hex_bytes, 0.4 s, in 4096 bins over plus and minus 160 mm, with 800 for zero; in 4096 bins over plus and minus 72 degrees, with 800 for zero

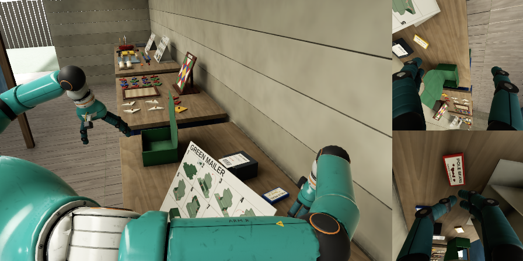R 279 594 651, -17 96 22, -76 1 -65, 3, tips 0 -10 145, 12 9 147, -12 11 146. L -315 411 862, 16 93 33, -98 19 -5, 126, tips 0 75 145, 12 -74 146, -12 -74 147. Base. Camera 1500, -1 42 91, 100 3 0

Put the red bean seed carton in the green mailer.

8C27AB9117D989A77FA158006A9802800961802800936801800800800800800800000800800800800800800800800800800800800
